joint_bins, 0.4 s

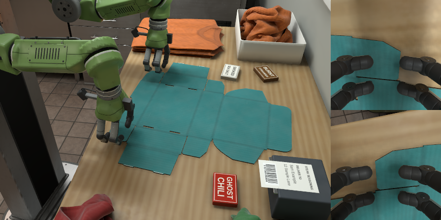R joints -3 -43 80 59 48 -118 -46, 404 -147 20, 0 14 -99, 1 99 14, 30, tips 18 -23 131, 18 23 130, -18 23 130, -18 -23 130. L joints 4 -27 50 83 60 -137 -41, 405 189 20, -1 -14 -99, 1 99 -14, 30, tips 18 23 131, 18 -23 130, -18 -23 130, -18 23 130. Torso joints 823. Base. Camera 709 -727 613, -22 75 -63, 96 28 0

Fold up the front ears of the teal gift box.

127 132 117 126 121 141 120 60 128 128 128 128 128 128 128 128 128 128 128 128 128 131 116 128 117 144 116 61 128 128 128 128 128 128 128 128 128 128 128 128 128 128 128 128
